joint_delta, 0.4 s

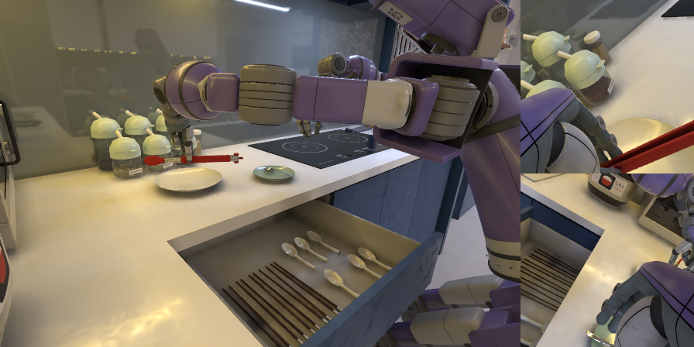R joints 125 21 -78 97 105 -68 -10, 450 93 354, -10 0 -100, 6 100 -1, 25, tips 15 27 125, 23 67 126, 6 67 126, -10 40 66. L joints -50 120 81 58 116 -58 -27, 633 421 288, -4 -10 -99, -94 35 0, 6, tips 15 -34 124, 24 -54 125, 6 -56 125, -10 -43 56. Torso joints 336. Camera -107 773 514, 72 -61 -33, -64 -77 2

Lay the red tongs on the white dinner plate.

R500500500500500500500501t500500500i500500500m500501500r500500500 L495501499499501506497494t502484495i497510496m499508496r500500500
